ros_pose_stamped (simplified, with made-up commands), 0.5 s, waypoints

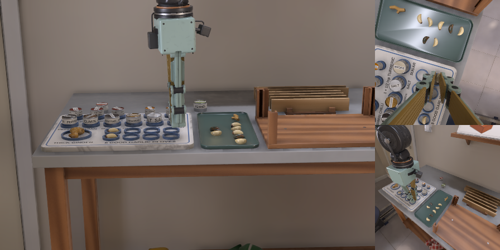R 385 -738 64, 0 -2 -100, -99 -15 0, 12. Camera -1025 -741 472, 96 -1 -29, -2 -100 -1
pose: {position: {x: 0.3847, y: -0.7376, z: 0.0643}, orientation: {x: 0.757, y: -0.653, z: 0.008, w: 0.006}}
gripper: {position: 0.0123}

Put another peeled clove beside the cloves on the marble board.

pose: {position: {x: 0.3838, y: -0.6355, z: 0.0573}, orientation: {x: 0.706, y: -0.708, z: 0.002, w: 0.000}}
gripper: {position: 0.0105}
